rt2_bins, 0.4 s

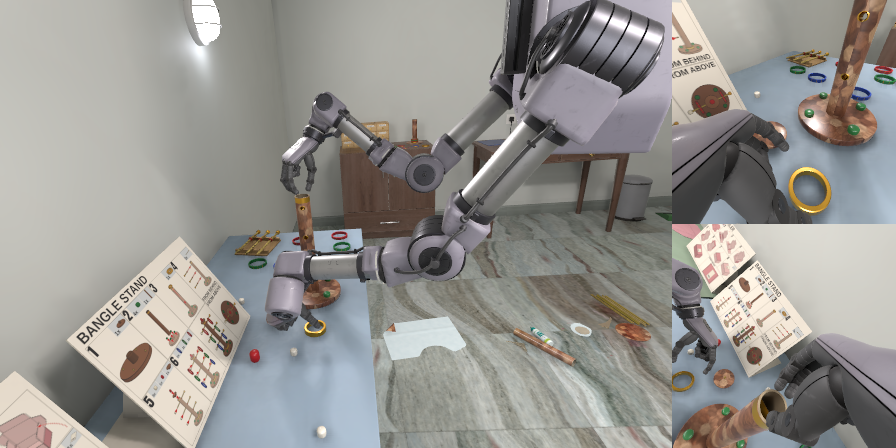R 608 -135 1104, 0 0 -100, 71 71 0, 24, tips 15 27 124, 22 66 125, 5 66 125, -11 40 66, -27 37 59. L 556 69 815, -28 -49 -83, -91 40 8, 50, tips 15 -2 124, 24 -90 126, 5 -44 74, -11 -40 66, -27 -38 60. Base. Camera 205 798 1380, 29 -88 -36, -96 -29 -7

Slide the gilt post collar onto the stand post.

0 128 128 128 128 128 128 192 128 128 128 128 128 128 128 128 128 128 128 128 128 128 128 126 125 123 128 128 128 123 128 128 128 128 128 128 128 128 128 128 128 128 128 128 128 128 128 128
